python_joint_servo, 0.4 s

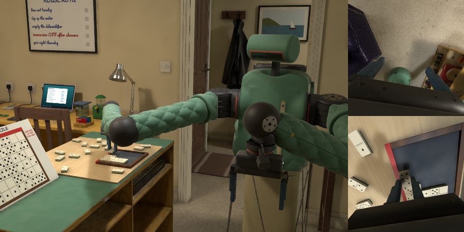R joints 85 24 97 124 97 89 30, 151 -795 59, 0 0 -100, -2 100 0, 26. L joints 78 21 -58 84 74 -116 56, 874 53 242, 0 0 -100, 0 -100 0, 110. Torso joints 559. Base. Camera 1747 163 652, -91 -35 -22, -36 93 1
right.servo_j([1.486, 0.425, 1.690, 2.156, 1.687, 1.556, 0.530])
right.gripper.move(0.026)
left.servo_j([1.364, 0.374, -1.004, 1.466, 1.295, -2.022, 0.972])
left.gripper.move(0.110)
torso.move(0.559)
base.move(0.000, 0.000, 0.000)

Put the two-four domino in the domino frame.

right.servo_j([1.481, 0.426, 1.702, 2.152, 1.696, 1.548, 0.533])
right.gripper.move(0.018)
